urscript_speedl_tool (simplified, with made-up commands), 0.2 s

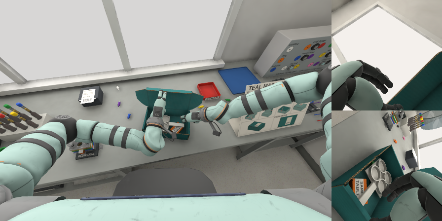R 123 575 331, 4 94 34, -99 0 12, 40, tips 13 13 104, 18 65 105, 3 66 105. L -10 430 360, 12 47 88, -6 88 -47, 30, tips 13 -18 104, 18 -61 106, 4 -61 105. Base. Head -1 55. Camera 697, 0 82 57, 100 0 0

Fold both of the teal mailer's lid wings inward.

right: speedl(in_tool([-0.076, -0.058, -0.077, -0.17, -0.18, -0.77]), a=5)
right: rq_move(86)
right: set_thumb([-0.001, -0.036, 0.000])
right: set_index([0.000, 0.037, 0.000])
right: set_middle([0.000, 0.040, 0.000])
left: speedl(in_tool([-0.179, -0.063, 0.033, -0.73, -0.01, 0.49]), a=5)
left: rq_move(103)
left: set_thumb([-0.001, 0.060, 0.000])
left: set_index([0.000, -0.055, 0.000])
left: set_middle([0.000, -0.061, 0.000])
set_base([0.000, 0.000, 0.00])
set_head([0.00, 0.00])
